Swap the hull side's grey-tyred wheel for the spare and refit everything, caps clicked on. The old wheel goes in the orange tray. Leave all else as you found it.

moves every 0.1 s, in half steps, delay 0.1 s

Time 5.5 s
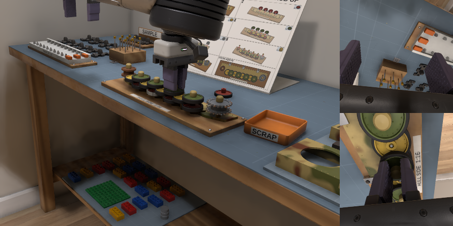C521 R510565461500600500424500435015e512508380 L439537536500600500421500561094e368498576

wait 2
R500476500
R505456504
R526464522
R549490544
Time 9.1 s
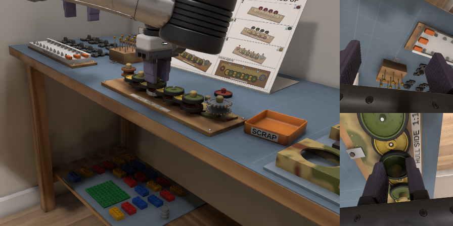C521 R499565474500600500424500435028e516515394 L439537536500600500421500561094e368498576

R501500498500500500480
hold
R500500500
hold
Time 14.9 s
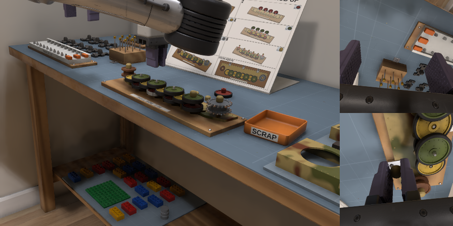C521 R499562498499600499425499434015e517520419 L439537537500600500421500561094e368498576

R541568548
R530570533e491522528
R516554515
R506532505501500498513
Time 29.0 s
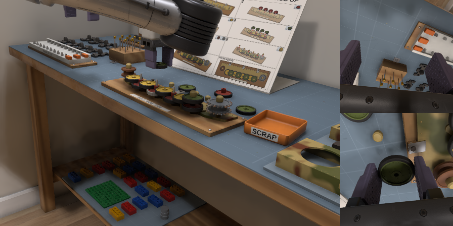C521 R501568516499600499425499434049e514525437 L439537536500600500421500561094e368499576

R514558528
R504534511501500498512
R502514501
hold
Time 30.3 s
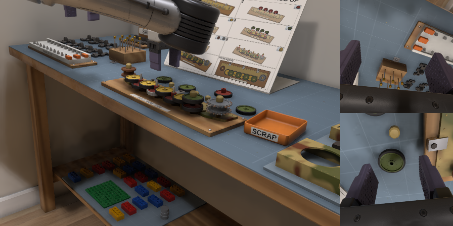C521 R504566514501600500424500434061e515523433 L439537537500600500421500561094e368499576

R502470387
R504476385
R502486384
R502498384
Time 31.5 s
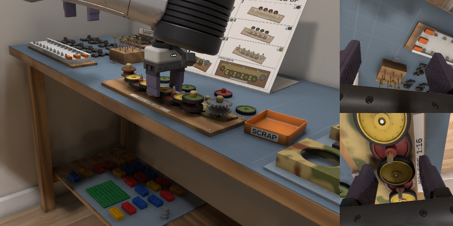C521 R504570467500600500424500434061e514514387 L439537537500600500421500561094e368499576

hold
hold
hold
hold
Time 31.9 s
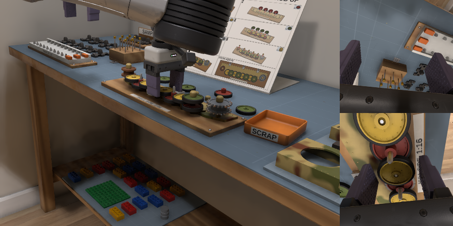C521 R504570467500600500424500434052e514514387 L439537537500600500421500561094e368499576

hold
hold
hold
R500464500
R506434499
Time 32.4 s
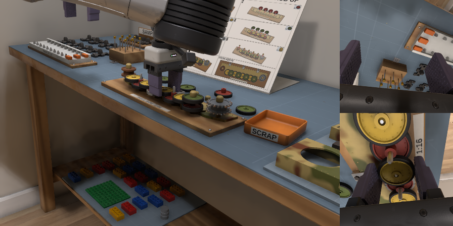C521 R504570467500600500424500434049e514514387 L439537536500600500421500561094e368499576

R530434503e504472498
R558460509
R582486514
R594506515
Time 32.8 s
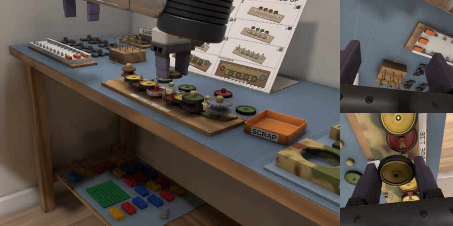C521 R510559468500600500424500434049e514509387 L439537536500600500421500561094e368499576

R594522515
R592534514
R588546513
R580556513
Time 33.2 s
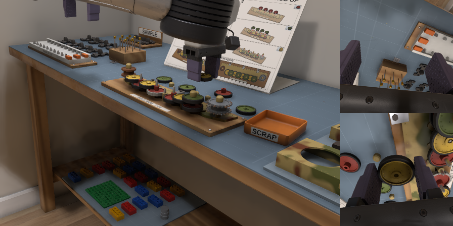C521 R532563471500600500424499434049e516512393 L439537536500600500421500561094e368499576

R564564511
R547568508
R525554504
R510532500500500500512
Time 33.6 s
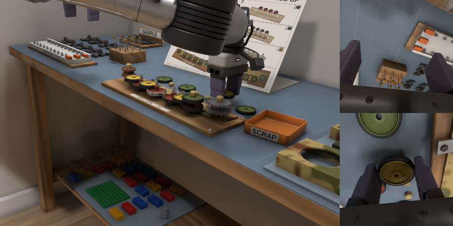C521 R543574473500600500424499434049e516516397 L439537537500600500421500561094e368499576

R501514498
hold
hold
hold
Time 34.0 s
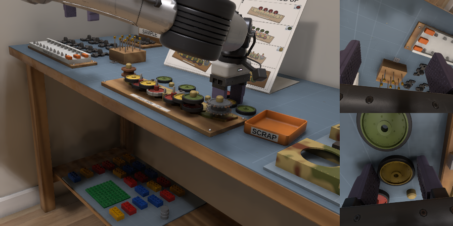C521 R545579473500600500424499434060e516518398 L439537536500600500421500561094e368499576

hold
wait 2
R500482500
R496464502
R471448506
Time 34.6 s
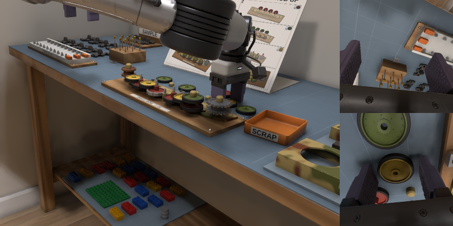C521 R544575473500600500424500435061e516517398 L439537536500600500421500561094e368499576

R438442509
R412444511e500478483
R399452512500500500500e501480488
R392460514
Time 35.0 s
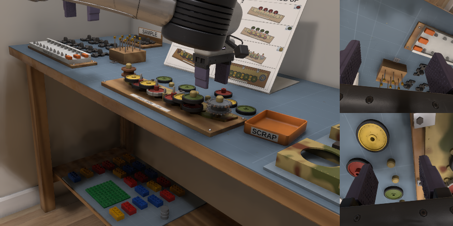C521 R531565475500600500424500435061e516514395 L439537536500600500421500561094e368499576

R386468515
R384480515
R384496515
R398522513
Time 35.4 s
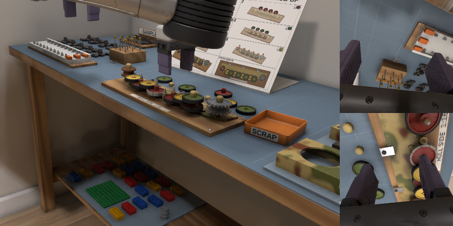C521 R505559478501600500424500435061e517514398 L439537536500600500421500561094e368499576

R418544509
R452554504
R483548502
R499528502
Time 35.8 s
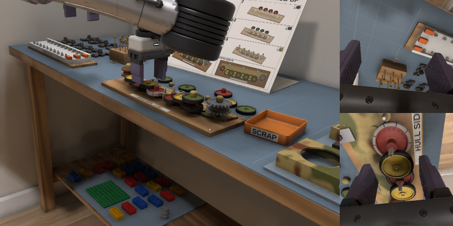C521 R493568480500600500424500435061e516519401 L439537537500600500421500561094e368499576

hold
R500500500
R500500500500500500480
hold
R500500500
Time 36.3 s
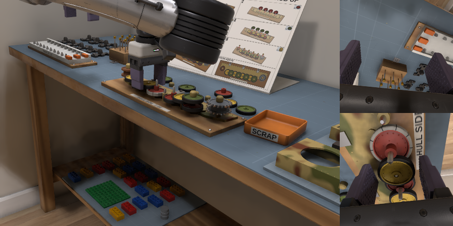C521 R493570480500600500424500435061e516520401 L439537536500600500421500561094e368499576

hold
hold
hold
hold
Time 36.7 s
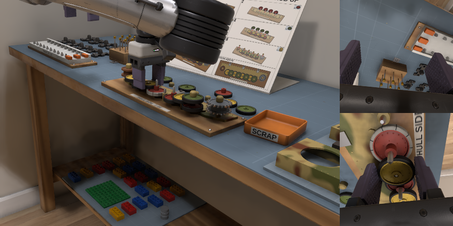C521 R494570480500600500424500435049e516520401 L439537536500600500421500561094e368499576

hold
R500466500
R504434505
R520434527
R538458556500500500490e510488547
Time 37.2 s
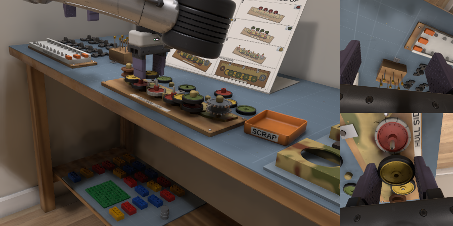C521 R495560482500600500424500435049e517517403 L439537536500600500421500561094e368499576

R551486578
R558504589
R560522587
R558534586
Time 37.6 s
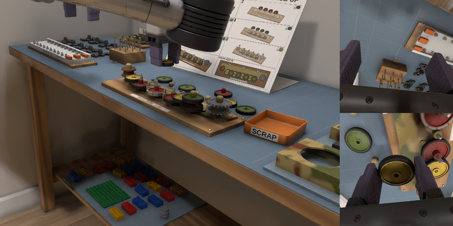C521 R505559497499600500424499434049e518518414 L439537537500600500421500561094e368498576

R558546583
R554554578
R544564565
R531570548
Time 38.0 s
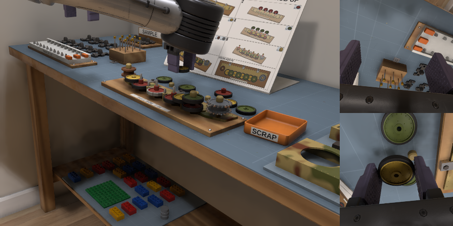C521 R517569513499600499424499435049e516522430 L439537537500600500421500561094e368498576

R518556526
R507534508501500498512
R503514500
hold
